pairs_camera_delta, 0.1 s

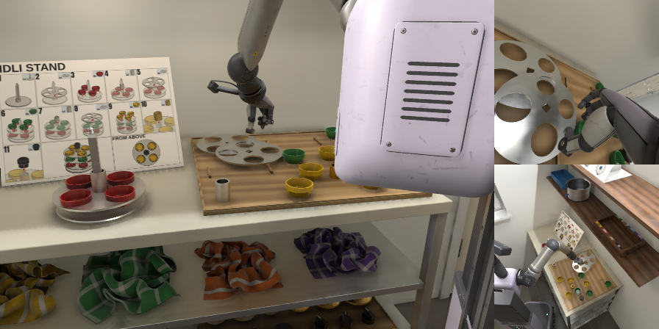R 27 -84 1057, -2 93 38, 52 -31 79, 25, tips 13 13 90, 13 66 91, 5 37 62, -8 34 55. Base. Camera 384, 0 -94 -35

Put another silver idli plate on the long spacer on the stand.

position x=+13 y=+8 z=+15 rotation rx=+0.1 ry=+2.2 rz=-0.2 grip=-1 thumb thumb_x=-1 thumb_y=+1 thumb_z=+0 index index_x=-1 index_y=-1 index_z=+0 middle middle_x=+0 middle_y=+0 middle_z=+0 ring ring_x=+0 ring_y=+0 ring_z=+1 | base forward=+0 left=+0 turn_left=+0.0
